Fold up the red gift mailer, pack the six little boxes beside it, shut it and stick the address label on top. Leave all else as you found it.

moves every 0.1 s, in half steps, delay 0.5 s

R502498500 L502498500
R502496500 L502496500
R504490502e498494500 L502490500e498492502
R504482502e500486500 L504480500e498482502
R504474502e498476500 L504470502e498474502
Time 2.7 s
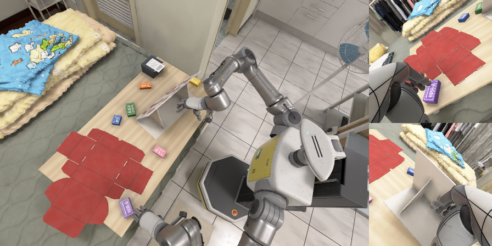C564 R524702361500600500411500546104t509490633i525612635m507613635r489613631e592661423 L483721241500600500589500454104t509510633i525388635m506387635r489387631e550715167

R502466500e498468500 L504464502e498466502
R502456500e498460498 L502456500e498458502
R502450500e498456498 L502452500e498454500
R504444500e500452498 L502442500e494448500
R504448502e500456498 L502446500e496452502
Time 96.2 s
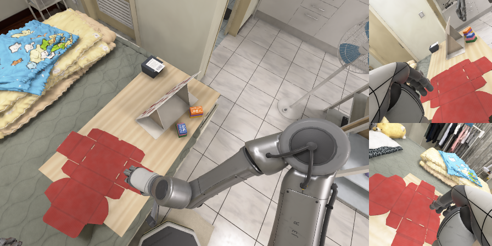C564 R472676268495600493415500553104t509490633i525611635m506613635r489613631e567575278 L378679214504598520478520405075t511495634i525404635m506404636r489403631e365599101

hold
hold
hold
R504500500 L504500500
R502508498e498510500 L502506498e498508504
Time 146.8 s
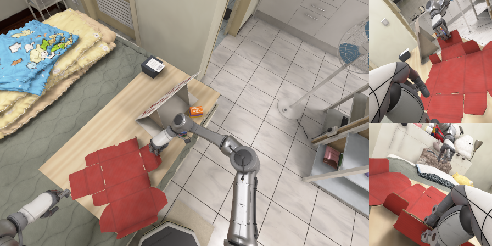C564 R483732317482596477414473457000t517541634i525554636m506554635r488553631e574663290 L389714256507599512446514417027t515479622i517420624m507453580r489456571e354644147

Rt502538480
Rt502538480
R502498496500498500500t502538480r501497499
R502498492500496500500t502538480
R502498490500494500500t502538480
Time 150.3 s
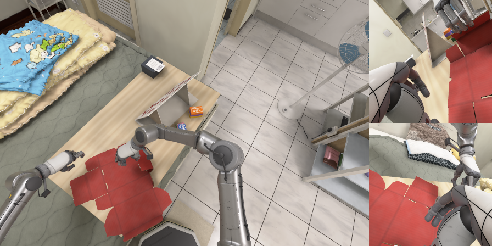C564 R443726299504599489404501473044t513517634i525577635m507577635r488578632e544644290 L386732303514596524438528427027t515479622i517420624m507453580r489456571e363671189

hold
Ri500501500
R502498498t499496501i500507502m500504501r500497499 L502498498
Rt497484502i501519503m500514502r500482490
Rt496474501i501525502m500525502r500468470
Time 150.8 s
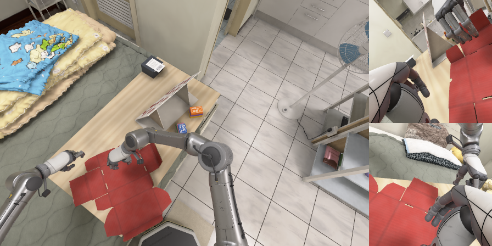C564 R441727299503599490404500473039t514522634i525577635m507577635r488578632e540646290 L386732304514596524438528427027t515479622i517420624m507453580r489456571e363671189

Rt496472498i500523498m500529499r501470451
Ri500516497m500521498r501486456
Rm500511498r501496475
Rr500501490
Rr500500495
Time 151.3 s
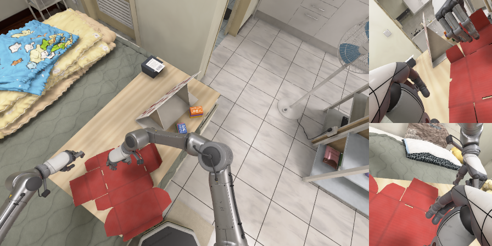C564 R441727299503599490404500473069t511508636i526596638m507591637r488558619e540646290 L386732303514596524438528427027t515479622i517420624m507453580r489456571e363671189

R502512498 L502510498
R502556498r500500498 L502550498
R502586500 L502576498
R502564500 L502556500
L502518500
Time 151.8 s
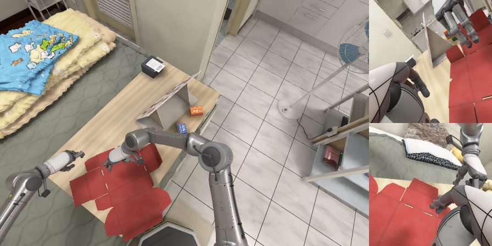C564 R441727299503599490404500473104t509490633i526612635m507612635r489544573e540646290 L386732303514596524438528427027t515479622i517420624m507453580r489456571e363671189

hold
hold
hold
hold
R502500502 L500498500
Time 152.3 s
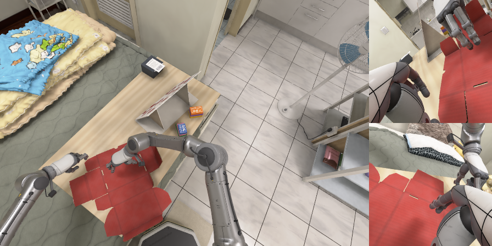C564 R441739299503599489404500473104t509490633i526612635m507612635r489544571e538654291 L386744304514596524438528427027t515479622i517420624m507453580r489456571e364679190

hold
L502496498
R502498498
hold
hold
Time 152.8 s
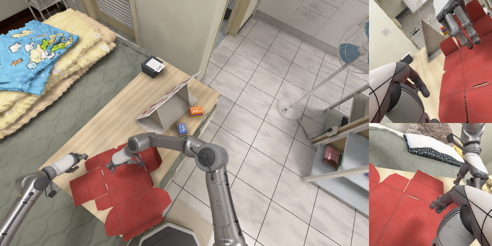C564 R441739299503599490404500473104t509490633i526612635m507612635r489544571e538654291 L385744304514596524438528427027t515479622i517420624m507453580r489456571e364679190

R502522502500498500500 L504522500e510512510
R504556510500496500500 L506556500500496502500e515530519
R506574510 L506568502e518542515
R504568506500498500500 L506554500e516538513
R502552498 L508528500
R502532498 L510508500
R504530496 L514508502
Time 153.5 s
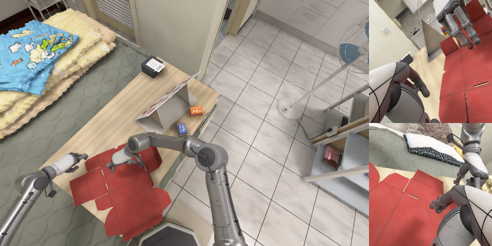C564 R441742299503599490404500472104t509490633i526612635m507612635r489544571e537659291 L386747304514596525438528426027t515479622i517420624m507453580r489456571e365681191

R504528498m499500502 L514506506t500501501
Rm499500503 L516506509
L516504509
Rm498501503 L514500506t500500502
L510492504
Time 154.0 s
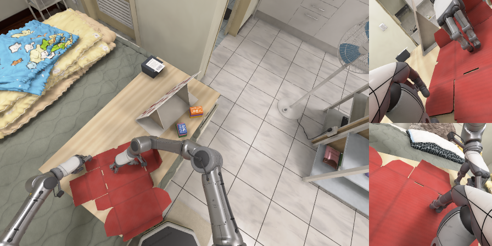C564 R441754301501599490404498471104t509490633i526612635m508613633r489544571e537668291 L387755304512596525439527426026t515478621i517420624m507453580r489456571e367685193

Rm497501503 L510480502t500498501
L510470502t501496500
Rm497502503 L516458507t501495499
Rt500502501m496502503 L522454511t501494499e500466506
Rm496503503 L533452515t501492499e504462512
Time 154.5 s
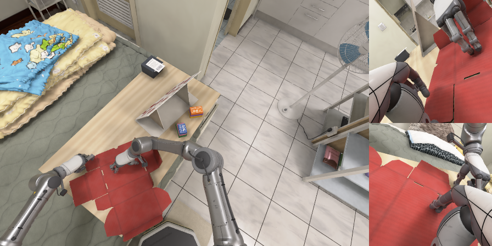C564 R441754301500599490404497471104t509489633i526612635m508612634r489544571e537668291 L390755306512596524439527425029t514481622i517420624m507453580r489456571e368684194

L543452520t502491499e507464518
L555462526t502491499e515466527
L565476532t502491499e523472535
L573496535e530486545
Rm496503501 L573512537e534498545
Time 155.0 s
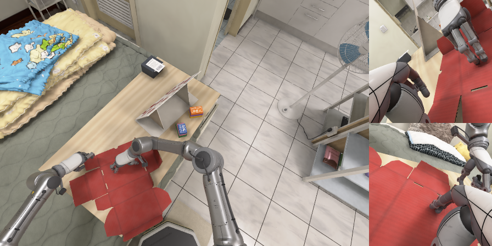C564 R441753301499599490404496471104t509489633i526612635m508611635r489544571e538668291 L392746307512596525439527425031t514483623i517420624m507453580r489456571e367677195

L565528532t500499500e536510545
L555540528t500501500e535520537
L541550519t500502500e531530531
Rm495503501 L528552513t500503500e525538523
L514540506e518526515
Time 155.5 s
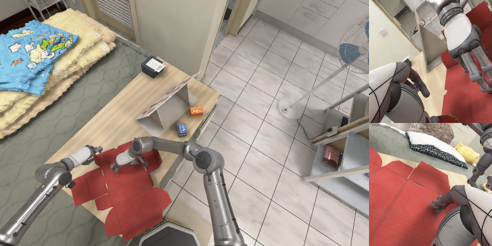C564 R441753301499599489405496471104t509490633i526612635m508612636r489544571e538669291 L408740314513596524439527425022t516474622i517420624m507453580r489456571e373671204

L504520502t500503500e508516504
L494488498e496498496
L484460493t500503500e486476488
L467440485e475464477
L451436474e465470465
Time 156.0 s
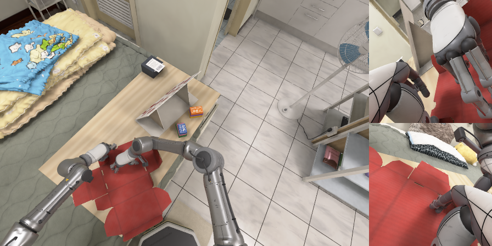C564 R441754301499599490405496470104t509490633i526612635m507613635r489544571e538668291 L419751320513596524439527425024t515476622i517420624m507453580r489456571e379677211

Rm495503501 L446442450500504498500e452472442
L449448420500510498500
L466462393498514500500t500500501
L484478375498518500500
Rt500502500 L499484368498522498500e449490400
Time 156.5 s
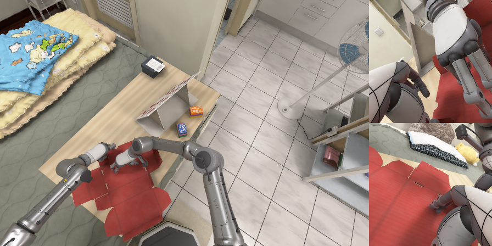C564 R441754301499599490405496470104t509490633i526612635m507613635r489544571e538668291 L415743318512596525439527425027t515479622i517420624m507453580r489456571e375671206

L501490366498524498500e455496400
L507512370498524498500e465508409
L514542378498522498500e475522419
Rt500503501 L520570385496522498500e480534433
Rt501504501 L522576391496520500500
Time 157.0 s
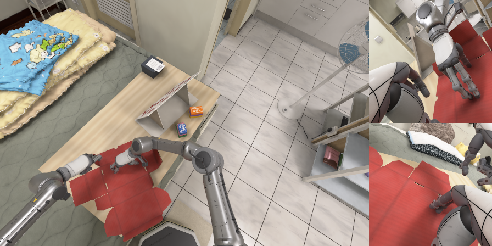C564 R441754301499599490405496470104t509490633i526612635m507613635r489544571e538668291 L406733294515596524432528432027t515480622i517420624m507453580r489456571e360664183

Rt501505501 L517576421496516500500
Rm495504502 L509572462
L504560494
L504546502
L502526504500500500500
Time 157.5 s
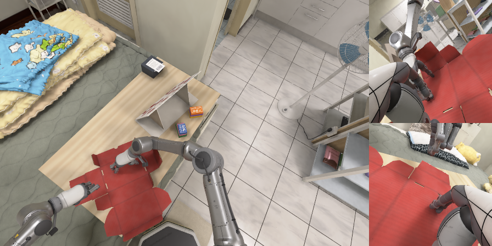C564 R441754301499599490405496470104t509489632i526612635m507613635r489544571e538668291 L409741262519596521420528446027t515479623i517420624m507453580r489456571e353667162

Rm495503502 L506512504
L512510506
L516508509
L518508509t500499501e503502516
L516506509e504502514
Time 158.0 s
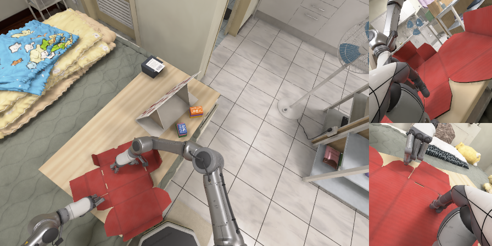C564 R442754301499599490405496470104t509490632i526612635m507613635r489544571e538668291 L411755254520596519418527450026t515479622i517420624m507453580r489456571e353676161

L514500506t500498501e502500508
L508492502e502498506
L508482502
L508470504t501496500
L514460506t501495499
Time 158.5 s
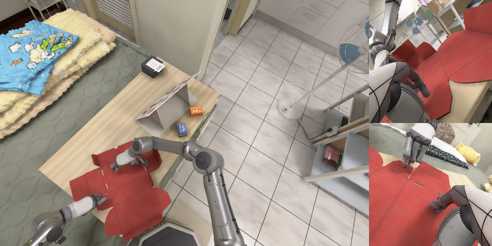C564 R442753301499599490405496470104t509490632i526612635m507613636r489544571e538669291 L414755256519596519417526450027t515480622i517420624m507453580r489456571e354674164

Rm496503501 L522454511t501493499
L531452517
L541454521t502490499e507466530
L555464528t502489499e512468546
L567476532t502488499e518472559
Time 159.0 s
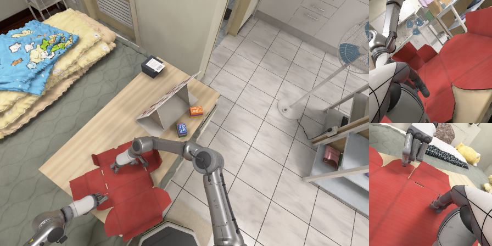C564 R441753301499599490405496470104t509490632i526612635m507613636r489544571e538669291 L415751256520596519418527450030t514483623i517420624m507453580r489456571e354671164

L575498537t502489500e524480569
L575518537e529486577
L567534532t500501502e530500571
L557546526t499504502e522538553
Re480510497 L543552518t499505502e513566530
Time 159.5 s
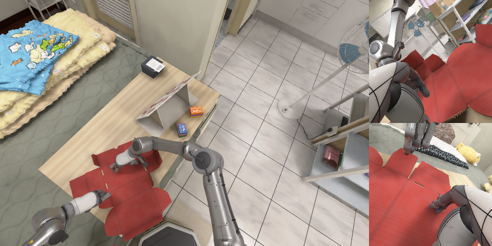C564 R441753301499599490405496470104t509490632i526612635m507613635r489544571e537669291 L424739261519596519418526450027t515480621i517420624m507453580r489456571e356661173

L528552513t499505501
L514540508t499505500
L506522504t499505500
L496490498t499504500
L484460491
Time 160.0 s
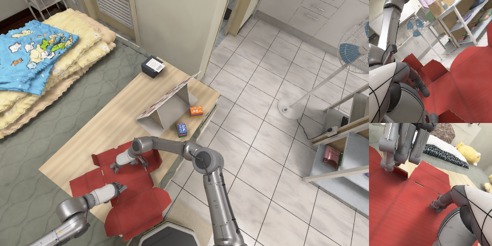C564 R442753301500599490405497470104t509491633i526612635m507613635r489544571e537668291 L441746269520596518417526450020t516473622i517420624m507453580r489456571e362666188

L467440485t500502500
L451438476
Rm495502501 L449444474t500499500
L453454476
L469472483
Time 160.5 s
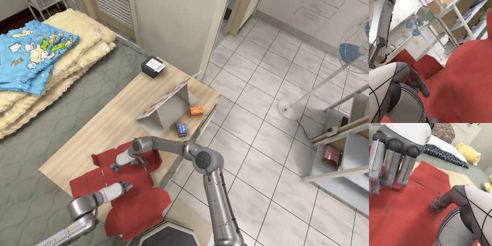C564 R441753301500599490405497470104t509491633i526612635m507613635r489544571e538668291 L443750270520596519418527450027t515479622i517420624m507453580r489456571e362668188

hold
hold
hold
Rm495502502
hold
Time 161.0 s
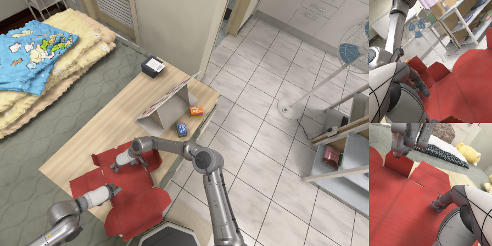C564 R441754301500599490405497470104t509491633i526612635m507613635r489544571e537668291 L432736265520596520418527450027t515479622i517420624m507453580r489456571e357658176

hold
L498502502
hold
L498502500
Rm496502503
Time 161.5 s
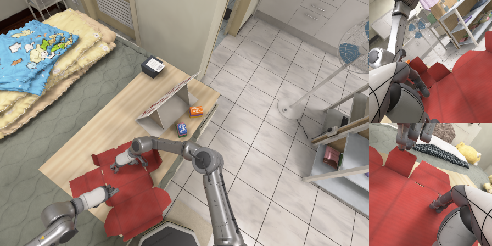C564 R441754301500599490405497470104t509491633i526612635m507613635r489544571e537668291 L431735264520596519418527450026t515479622i517420624m507453580r489456571e357658176

hold
L494504492498502504500
R502530498494502488500 L479510465495510518500
R502530498490500488500 L470512449493516526500
R502530498488500486500m495502501 L479508463493512520500
R504530498488500486500
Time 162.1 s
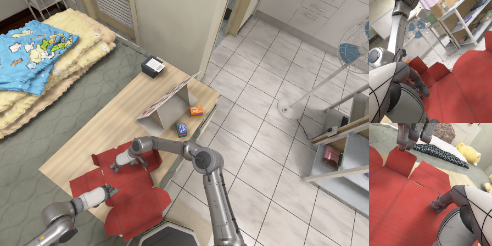C564 R441753301499599490405496470104t509491633i526612635m507613635r489544571e538669291 L431736264520596519418527450026t515479622i517420624m507453580r489456571e357659176

L500502500498502502500
hold
hold
L500504500t500498500i500503500e502496504
Rm496501501 L500510502t501495500i501505500
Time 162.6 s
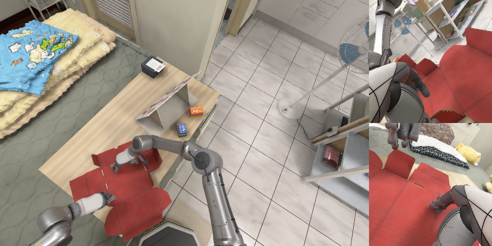C564 R441753301501599483405496470104t509491633i526612635m507613636r489544571e536671291 L426737256508599514411514456026t515479622i517420624m507453580r489456571e356655173

L500512502i501505500
L500514500t501495500i501505500
L500512500t501495500i500505500
L500512502t501495500i500505500
Rm496500502 L500512502t501495500i500505500
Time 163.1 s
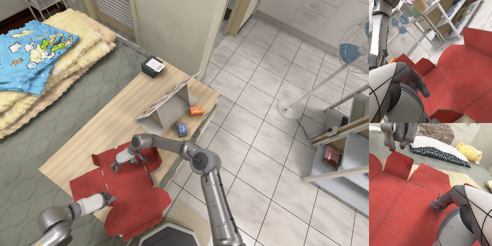C564 R441753301502598482405496470104t509491633i526612635m507613635r489544571e535671291 L426738256508599514411513457025t515478622i517421624m507453580r489456571e357654174

L498514502500500498500t501495500i501505500
L498514500t501495500i501505500
L500512500t501495500i501505500
R504530496 L500512500t501495500i500505500
L500512502t501495500i500505500
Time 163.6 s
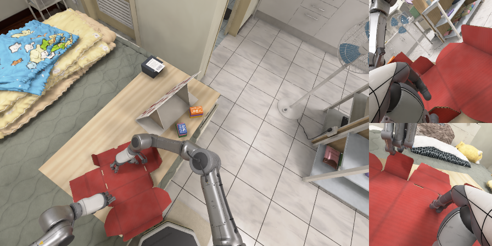C564 R441753301502598482405497470104t509491633i526612635m507614635r489544571e535671291 L426741256508599514411513457012t516469622i518430624m507453580r489456571e357656175

Rm496499502 L500514502t501495500i500505500
L500512502t501495500i501505500
L502508502t501495500i501506500
L502502502t501495500i501505499
L502500504498500500500t501491496i502509494m500500499r500500499
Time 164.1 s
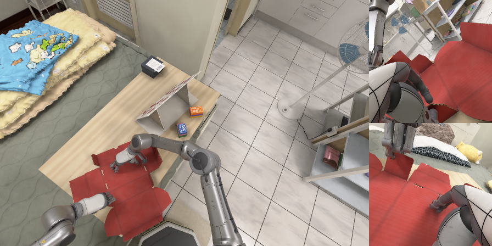C564 R441753301502598482405497470104t509491633i526612635m507613635r489544571e535671291 L426744256509599514411514456001t518462622i519436624m507453580r489456571e357659175

L500498504t502482491i504518488m500500497r500500497
L498494508496500498500t503475486i505524482m500500496
Rm496499502 L494488512494500496500t503475486i505523483r500500497
L491484522490502494500t503474486i505524484m500500497r500500497
L489482530486502494500t503473486m500500497r500500497
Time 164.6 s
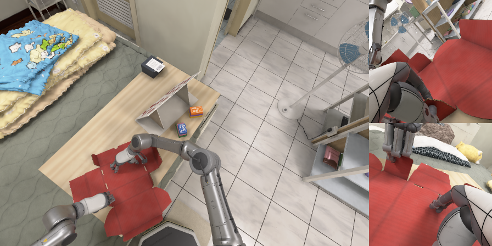C564 R441753301502598482405497470104t509491633i526612635m507613635r489544571e535671291 L426746257509599514411514457000t518457623i520441625m507453580r489456571e357659176

L485480537484504491500t503473486m500500497r500500497
Rm496498502 L482484543484504491500t503473485m500500497r500499497e515522541
L480488547484504491500t503473485m500500497r500499497e519522543
L480494547484504491500t503473485m500500497r500499497e520524547
L480500547482504489500t503473484m500500497e522530547
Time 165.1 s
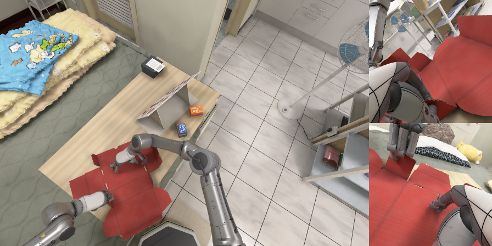C564 R441753301502598482405497470104t509491633i526612635m507613635r489544571e535671291 L425744259512599507411514456000t518457622i520443623m507453575r489456567e358662178

Rm498498503 L478508547482502489500t503473484m500499498r500499498e530534555
L478514545482502491500t503473484m500499498
L481520541484504491500t503473485m500499499r499499499
Rm498497502 L485524535486504492500t503473485
Rm499497502 L485526529488502492500t503473485
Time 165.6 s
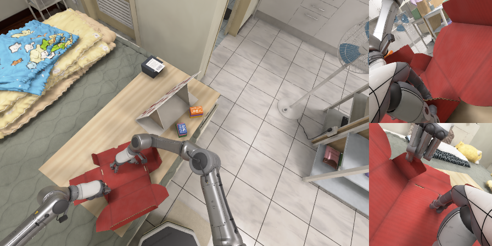C564 R441753301502598482404497471104t509491633i526612635m506614635r489544571e535671291 L421741268519598492411514456000t518457623i520443624m507453570r489455562e362667188

Rm499496502 L489520518492502496500t503473485
L496512506t503473485
L504496488508500502500t503473485
L509482472516498507500t503473485
L515480459522496511500t503473485
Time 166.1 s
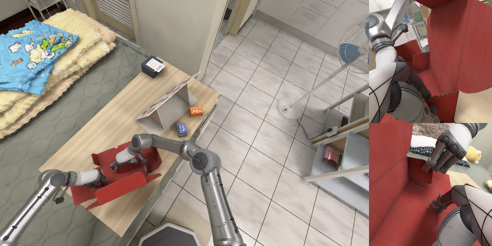C564 R441753301502598482404496471104t509492633i526612635m506614635r489544571e535670291 L417744277526594477411514456000t518457622i520443624m507452568r489454560e370675200

Rm498496502 L522482451524496511500t504473485e458456437
Rm498495502 L524490453522498509500t504473485
L521496461518498505500t504473485
R506530494 L513498478t503473485
Lt503473485
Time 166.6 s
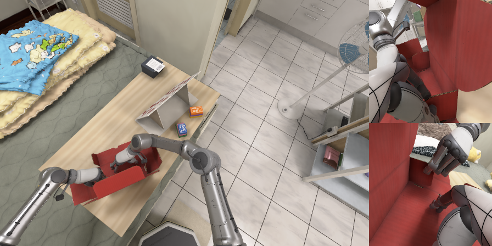C564 R441753302502598482404497471104t509491633i526612635m507614635r489544571e535670291 L418742274523596483411513456000t518456622i520443624m507452568r488454560e366671194

Rm499495503 L502498500500502498500t503473485
L502498500t503473485i505524482
Lt503479490i504519488
Lt501493497i501507496
L502496500t500501500i501500500
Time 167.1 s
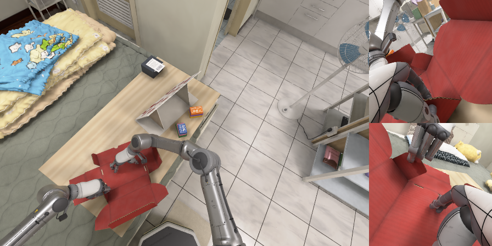C564 R441753301502598482404497471104t509491633i526612635m506613635r489544571e535670291 L421741267518598495411514456000t519456622i520443624m507452568r488454560e360665185

Li501499500
L500496502t500501500i500499500
L500496502i500499500
L500490500t499503499i499497499
L500462500t499507499i499493499m500501504r500501503
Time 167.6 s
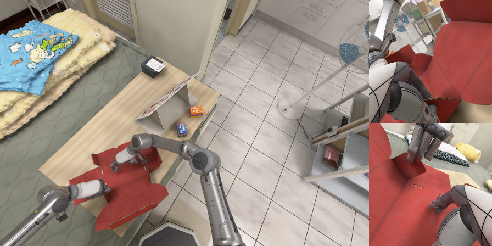C564 R441753301502598482404497471104t509491633i526612635m507613635r489544571e535670291 L421741267518598495411514456000t518457623i519442625m507452568r488454560e360665185

L494438508500498502500t498510499i498491499m500501507r501502506e500466498
L472450543508492506500t498511500i498490500m500502508r501503507e506470508
L449480580514486508500t498510501i498490500m500500507r500501506e513494526
Rm499494503 L434500604518484511500t498511501i499490500m500500505r500500505e519514539
L432504610520482513500t499508500i499492499e523512543
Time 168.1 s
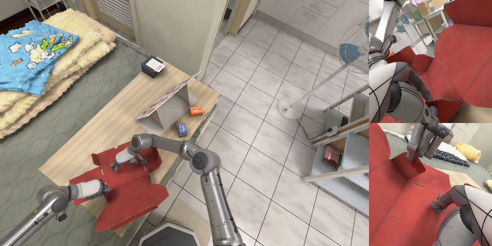C564 R441753301502598482404497471104t509491633i526612635m507613635r489544571e535670291 L422739267518598495411514456000t518460622i519439624m507452568r488454560e360663184

L438512610521482515500t499504500m500500502r500500502e526518551
L446520612521482515500e532526555
L454532612521480515500i500499500e536534559
L462534607522482513500e542536559
L478526569514488508500
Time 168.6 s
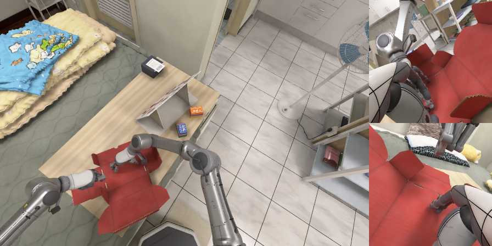C564 R441753301502598482404496471104t509491633i526612635m507613635r489544571e535670291 L411731283512599506415513450022t515476623i517423624m507453579r489456570e363661190

L489508530
hold
Rm499494502
L502502500502500502500t500498500i500501501
L502506502t501495500i500504501
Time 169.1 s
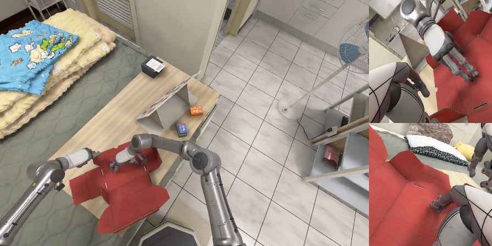C564 R441753302502598482404496472104t509491633i526612635m507613635r489544571e535670291 L398737312500597523422514439026t515479623i517420623m507453580r489456571e372668204

L500512504i501505500
L498514504500502500500t501495500i501506500
L500514504t501495500i501506500
L500514504t501495500i500505500
Rm499493503 L500514502502500500500t501495500i501505500
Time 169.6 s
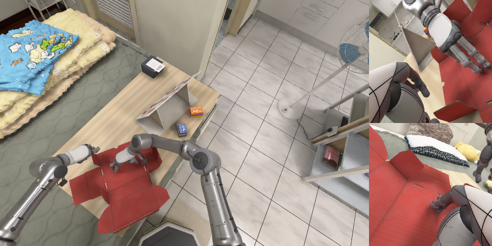C564 R441753301502598482404497471104t509491633i526612635m507613635r489544571e535670291 L398737313498597525422514439025t515478623i517420624m507453580r489456571e372668204

L500514502t501495500i501505500
L500514502502502502500t501495500i501505500
L500514504t501495500i500505500
L500512504t501495500i500505500
L500512502t501495500i500505500
